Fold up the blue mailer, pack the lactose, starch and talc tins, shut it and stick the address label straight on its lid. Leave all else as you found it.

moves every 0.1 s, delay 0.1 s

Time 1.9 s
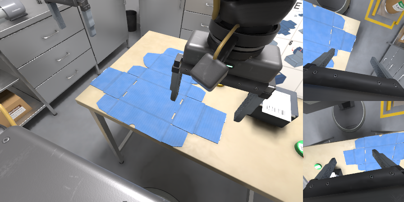C552 R523560291500600500409500541110e582482268 L439559366500600500409500541110e400485316 E524552

hold
R500499500 L500499500
R500496500e500496500 L500496500e500496500
R500491500e500491500 L500491500e500491500
R500487500e500486500 L500486499e500486500
R500483499e500483501 L500483499e500483500
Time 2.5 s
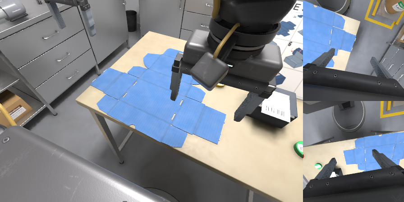C552 R523559291500600500409500541110e582482268 L439559366500600500409500541110e400485316 E524552

R500479499e500480500 L500479500e500479500
R500475500e500477499 L500475500e501477499
R501474500e500476497 L500473500e502476499
R501475500e500477498 L500475499e501477499
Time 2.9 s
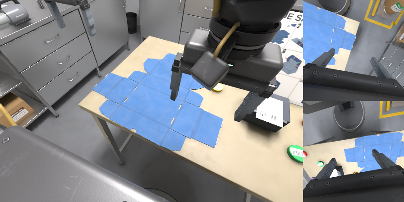C552 R523559291500600500409500541110e582482268 L439559366500600500409500540110e401485316 E524552

R500478499e500478500 L501478499e500478500
R500477500e500477500 L500477500e500477500
R500477500e500477500 L500477501e500477500
R500477500e500478500 L500477500e500478500
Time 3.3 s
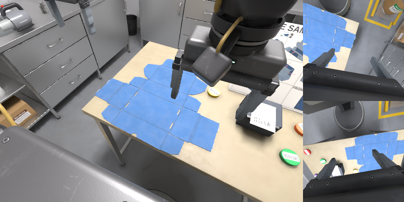C552 R523558291500600500409500541110e582481267 L439558366500600500409500541110e401484315 E524552

R500479499e500479500 L500479499e500479500
R500480499e500480500 L500480500e500480500
R500480500e500480500 L500480500e500480500
R500480500e500480501 L500480500e500480500
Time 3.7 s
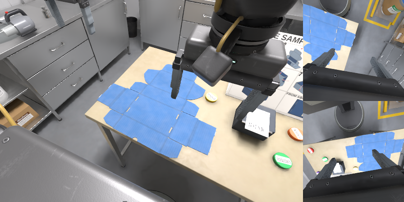C552 R523558291500600500409500541110e582481267 L439558366500600500409500541110e401484315 E524552

R500480500e500479501 L500480500e500479500
R500479500e500478500 L500478500e500479500
R500478500e500478500 L501478499e500478500
R500477500e500478500 L501477499e500478500
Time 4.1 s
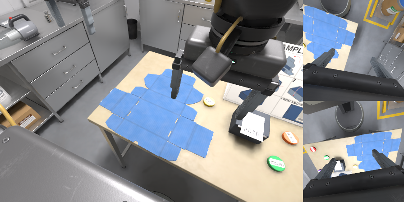C552 R523558291500600500409500541110e582481267 L439558366500600500409500541110e401484315 E524552

R500479499e500479500 L500479500e500479500
R500480500e500479500 L500480500e500480500
R500479500e500479500 L500479500e500479500
R500478500e500478500 L500477500e500478500
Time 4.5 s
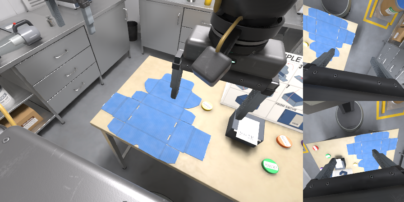C552 R523558291500600500409500541110e582481267 L439558366500600500409500541110e401484315 E524552

R500478499e500478500 L500477500e500478500
R501478499e500479500 L500479499e500478500
R501479500e500479500 L500479500e500479500
R500480500e500480501 L500480500e500480501
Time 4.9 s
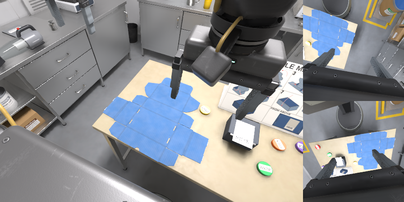C552 R523558291500600500409500541110e582481267 L439558366500600500409500541110e401484315 E524552

R500480500e500480501 L500480500e500480501
R500479500e500479500 L500479500e500479500
R500479500e500478500 L500479500e500479500
R500479499e500478500 L500479499e500479500
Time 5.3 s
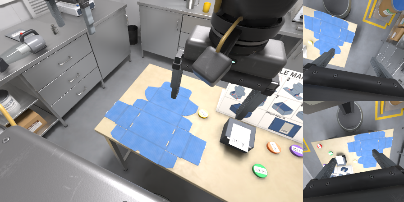C552 R523558291500600500409500541110e582482267 L439558366500600500409500541110e401484315 E524552

R500481499e500479501 L500481499e499479501
R500484500e501481503 L501484500e498481502
R500488500e501486503 L500488500e498486502
R500493501e500492501 L500492500e499492501
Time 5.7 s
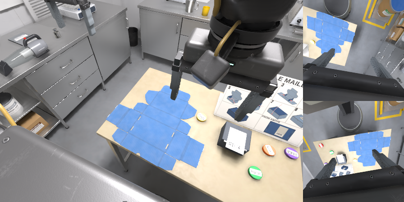C552 R523559291500600500409500541110e582482268 L439559366500600500409500541110e400485316 E524552

Re500497500 Le500497500
R501498500
hold
hold
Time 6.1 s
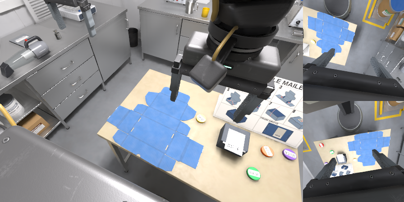C552 R523560291500600500409500541110e582482268 L439560366500600500409500541110e400485316 E524552

hold
hold
L499500500
L497500500
L493500501501501499500
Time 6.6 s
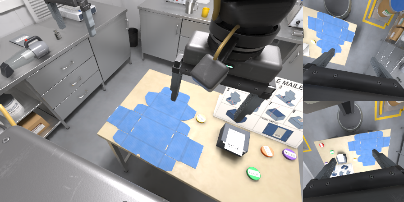C552 R523560291500600500409500541110e582482268 L439560366500600500409500541110e400485316 E524552

L488500501502503498500
L482500501503504497500e481504489
L478501501503505496500e478505486
L475503500504506495500e473508485
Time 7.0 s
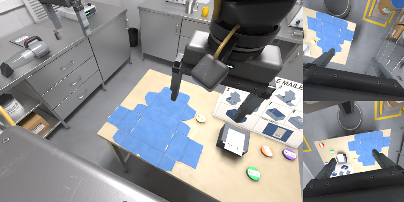C552 R523560291500600500409500541110e582482268 L434560366503600502410501544110e395487314 E524552

L472506500504507495500e469513484
L471509499505508494500e466517483
L472514499506510493500e464521481
L474518498507511492500e463526481
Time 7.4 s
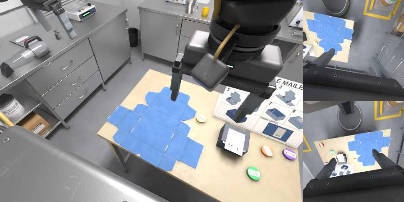C552 R523560291500600500409500541110e582482268 L423562366511599508415506552110e382492307 E524552

L477522497507513491500e463532483
L483527497508515491500e464538485
R500500500 L490532498509518491500e466544488
L499537498510520491500e470549491
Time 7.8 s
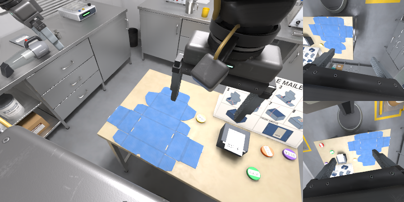C552 R523560291500600500409500541110e582482268 L414571366526596514427509568110e367505300 E524552

L508541499511521491500e475554496
L517546500512523492500
L524550501513525494500e487557507
L530552500513526496500e494557513
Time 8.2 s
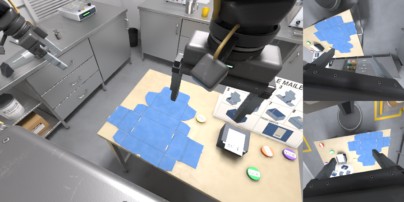C552 R523560291500600500409500541110e582482268 L416588365543588518453505588110e356527298 E524552

L536553499514526498500e500554517
L539552497514526501500
L542550495514527503500
L545547492515528504500e515538526
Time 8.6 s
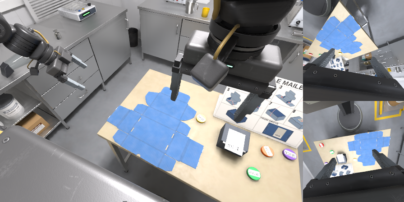C552 R523560291500600500409500541110e582482268 L431610365553583516489487599110e356549305 E524552

L548542491516529504500e519531527
L550536490517530505500e523524530
L550533487517531506500e527521532
L548528487517531507500e529517532
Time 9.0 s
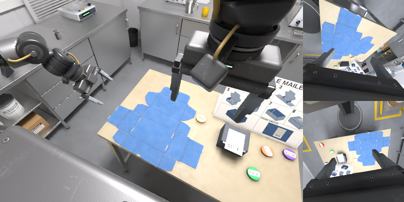C552 R523560291500600500409500541110e582482268 L450628361554583512531467589110e364563316 E524552

L545524486518531507500e531512531
L540520486518531507500e531507529
L536516486518530508500e530502528
L531513487517529508500e532498527
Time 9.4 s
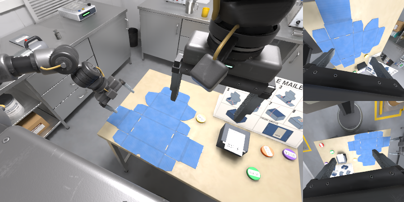C552 R523560291500600500409500541110e582482268 L469639356551586510569453555110e376569329 E524552

L526511490517528508500e531493525
L521510492516526508500e529491522
L516508493516524508500e527492518
L512505495515522508500e524490516
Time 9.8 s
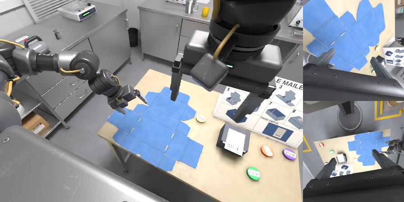C552 R523559291500600500409500541110e582482268 L480644351545588512588454511110e389566339 E524552

L509504497513519508500e521489515
L506503498511517507500e520488512
L504502499509514506500e516490509
L502501500508511505500e514492506
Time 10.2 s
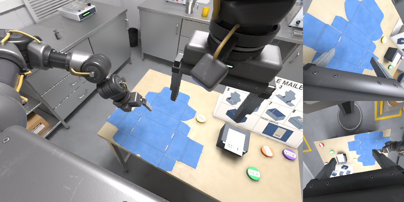C552 R523560291500600500409500541110e582482268 L484646350540590517591463480110e398562345 E524552

L502501500506509504500
L501501500504506503500
L500500500502503502500e504496503
L500500500501501501500
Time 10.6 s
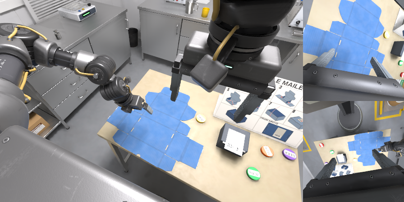C552 R523560291500600500409500541110e582482268 L485647350537591521588473462110e402560347 E524552

L500500500
hold
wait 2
R501501502500502501500
R503503506501506502500
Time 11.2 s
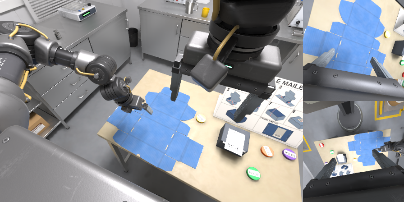C552 R523560291500600500409500541110e582482268 L485647350536591521588474461110e403559348 E524552

R507507512502511504500
R511511518502517506500
R515515524503524509500e529519505
R519520528503530511500e535524504
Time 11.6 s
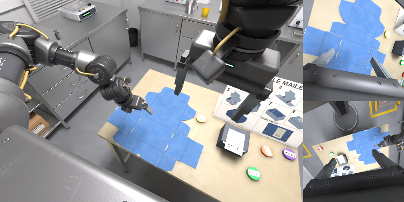C552 R526562296495600502416495554110e588486270 L485647350536591521588474461110e403559348 E524552

R523525530502535513500e541531505
R527530531501539514500e544536504
R532536532500544515500e546541501
R537544531498549517500e548547497
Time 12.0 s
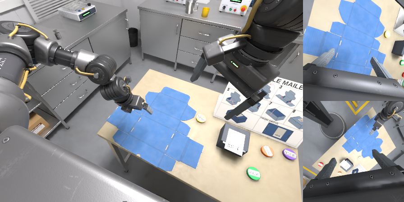C552 R534572308481598511453481586110e603498272 L485647350536591521588474461110e403559348 E524552

R541549527497553518500e549551492
R545554521495554518500e546553487
R548558513494555517500e544554482
R550561505492556517500e539554478
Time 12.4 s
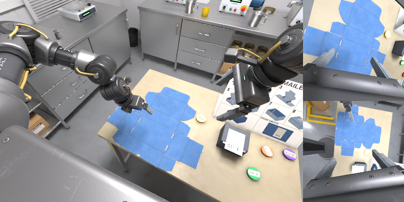C552 R551592319471592525528484595110e622518269 L485647350536591521588474461110e403559348 E524552

R550562497492556517500e537552472
R548560490492553515500e531547470
R547559483493551513500e527545468
R543554477493546511500e522540468
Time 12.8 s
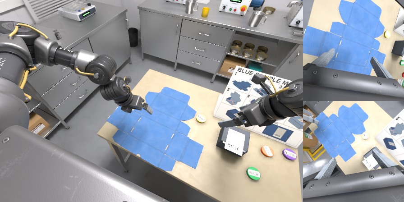C552 R571617319474589536588507546110e637539259 L485646350536591521588474461110e403559348 E524552

R539549473494542510500e519533468
R534542473495536508500
R528535474496531506500
R522526478497524504500
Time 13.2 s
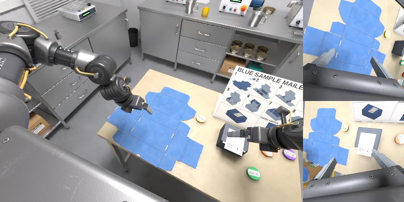C552 R587638308485590541597522487110e645554246 L485646350536591521588474461110e403559348 E524552

R515518484498516503500
R508510491498509501500
R503504496499504500500
hold
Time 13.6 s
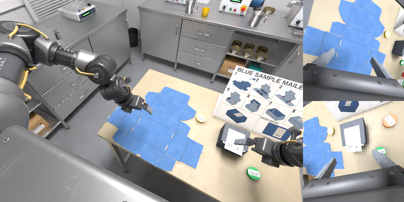C552 R594646301491591541589526461110e647560239 L485646350536591521588474461110e403559348 E524552

hold
hold
hold
B500500498
R500500500 B500500491
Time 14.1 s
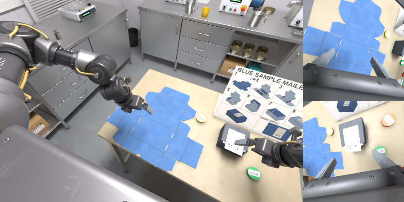C552 R594646301492591541588526461110e647560239 L485646350536591521588474461110e403559348 E524552

B501500482
B501500472
R502500499 L502500500 B502500463
B502500455
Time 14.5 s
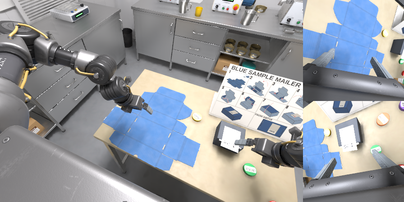C552 R595646301492591541588525461110e648559239 L485647350536591521588474461110e404559348 E524552

R501500499 L502499500 B502500447
B502500440
R500500499 B503500433
L501500499 B503500430
